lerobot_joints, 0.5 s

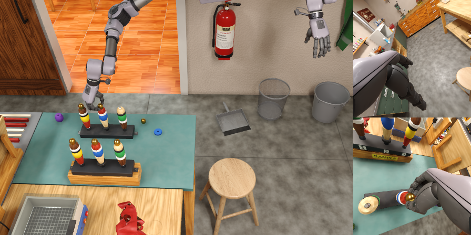R joints -11 63 76 52 -60 46, 343 -704 220, -19 26 -95, 57 -76 -32, 21, tips 13 28 124, 22 64 125, 5 64 125, -12 42 56, -28 40 51. L joints 4 74 125 -122 71 -144, 417 341 433, 0 0 -100, -100 0 0, 96, tips 15 12 123, 26 -105 124, 5 -106 125, -16 -106 122, -40 -102 103. Torso joints 801. Base. Camera 1669 -507 1482, -67 10 -73, 19 98 -5
{"right_j1.pos": -10.6, "right_j2.pos": 63.0, "right_j3.pos": 75.8, "right_j4.pos": 52.5, "right_j5.pos": -59.6, "right_j6.pos": 45.7, "right_grip.pos": 22, "right_thumb_x.pos": 13.3, "right_thumb_y.pos": 27.6, "right_thumb_z.pos": 124.1, "right_index_x.pos": 22.0, "right_index_y.pos": 63.9, "right_index_z.pos": 124.9, "right_middle_x.pos": 5.0, "right_middle_y.pos": 64.2, "right_middle_z.pos": 125.3, "right_ring_x.pos": -11.7, "right_ring_y.pos": 42.3, "right_ring_z.pos": 56.0, "right_little_x.pos": -27.7, "right_little_y.pos": 40.2, "right_little_z.pos": 50.9, "left_j1.pos": 3.6, "left_j2.pos": 74.2, "left_j3.pos": 125.2, "left_j4.pos": -122.1, "left_j5.pos": 71.4, "left_j6.pos": -144.2, "left_grip.pos": 100, "left_thumb_x.pos": 15.0, "left_thumb_y.pos": 12.0, "left_thumb_z.pos": 123.1, "left_index_x.pos": 25.9, "left_index_y.pos": -105.4, "left_index_z.pos": 124.4, "left_middle_x.pos": 5.0, "left_middle_y.pos": -106.2, "left_middle_z.pos": 125.3, "left_ring_x.pos": -16.1, "left_ring_y.pos": -106.4, "left_ring_z.pos": 121.7, "left_little_x.pos": -39.7, "left_little_y.pos": -102.0, "left_little_z.pos": 103.2, "t1.pos": 801.4, "forward.pos": 0.0, "left.pos": 0.0, "turn_left.pos": 0.0}

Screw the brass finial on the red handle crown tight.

{"right_j1.pos": 1.7, "right_j2.pos": 54.6, "right_j3.pos": 70.9, "right_j4.pos": 37.3, "right_j5.pos": -85.4, "right_j6.pos": 105.6, "right_grip.pos": 7, "right_thumb_x.pos": 17.4, "right_thumb_y.pos": 49.2, "right_thumb_z.pos": 117.0, "right_index_x.pos": 21.1, "right_index_y.pos": 55.5, "right_index_z.pos": 122.2, "right_middle_x.pos": 5.0, "right_middle_y.pos": 54.9, "right_middle_z.pos": 121.4, "right_ring_x.pos": -11.6, "right_ring_y.pos": 42.6, "right_ring_z.pos": 55.7, "right_little_x.pos": -27.6, "right_little_y.pos": 40.4, "right_little_z.pos": 50.7, "left_j1.pos": 3.8, "left_j2.pos": 73.8, "left_j3.pos": 125.2, "left_j4.pos": -122.2, "left_j5.pos": 71.7, "left_j6.pos": -144.4, "left_grip.pos": 100, "left_thumb_x.pos": 15.0, "left_thumb_y.pos": 11.9, "left_thumb_z.pos": 123.1, "left_index_x.pos": 25.9, "left_index_y.pos": -105.4, "left_index_z.pos": 124.4, "left_middle_x.pos": 5.0, "left_middle_y.pos": -106.2, "left_middle_z.pos": 125.3, "left_ring_x.pos": -16.1, "left_ring_y.pos": -106.4, "left_ring_z.pos": 121.7, "left_little_x.pos": -39.7, "left_little_y.pos": -102.0, "left_little_z.pos": 103.2, "t1.pos": 801.5, "forward.pos": 0.1, "left.pos": 0.1, "turn_left.pos": 0.0}
